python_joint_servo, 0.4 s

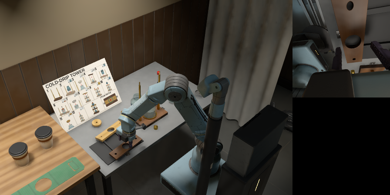R joints -58 22 -22 123 3 43 -79, 364 261 60, 0 0 -100, 100 8 0, 67. Torso joints 315. Base. Camera -513 946 1285, 57 -52 -63, -67 -74 0
arm.servo_j([-1.020, 0.387, -0.382, 2.150, 0.047, 0.751, -1.381])
arm.gripper.move(0.067)
torso.move(0.315)
base.move(0.000, 0.000, 0.000)

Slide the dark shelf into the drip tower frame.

arm.servo_j([-1.011, 0.404, -0.371, 2.161, 0.071, 0.717, -1.379])
